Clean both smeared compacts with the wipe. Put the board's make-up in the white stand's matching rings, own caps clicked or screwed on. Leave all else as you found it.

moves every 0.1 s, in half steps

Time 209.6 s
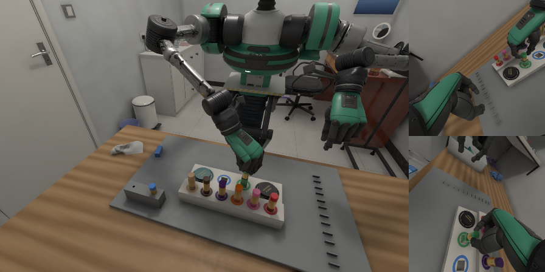C536 R530602348501600499576499435005t513533624i516562625m507545562r490543556l478542551e462523423 L584582354500600501532499595015t515474625i516432626m506457574r490460566l479461560e671541410

R499506501500558500500
R499506501500552500500e553414485
R497506503501548499500e535452491
R497506503501548499500e509494498 Le500500500
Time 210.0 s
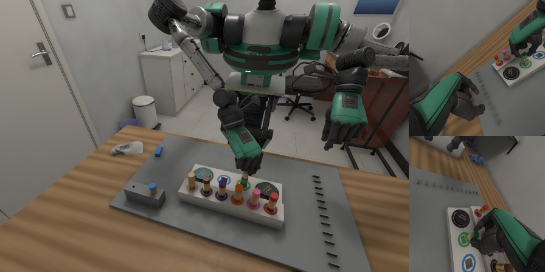C536 R530603348501600499549499413005t514533624i516562625m507545562r490543556l478542551e470507421 L584582354500600501532499595015t515474625i516432626m506457574r490460566l479461560e671541410

R499508501503558500500e486534499
R497506500501578501500e492544494
R497506500500596500500e515536484
R500504500499602501500
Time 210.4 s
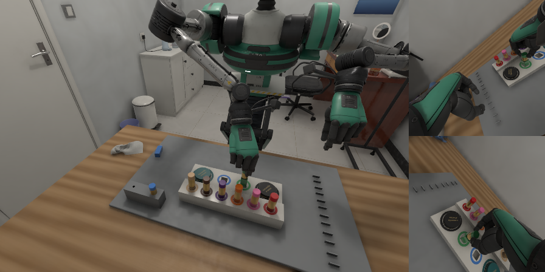C536 R530603348502600499497499400005t514533624i516562625m507545562r490543556l478542551e469513420 L584581354500600501532499595015t515474625i516432626m506457574r490460566l479461560e671541410

R501506499500602500500e541558471
R500506500500602500500e547568471
R499506501500602500500
R499504501501600501500
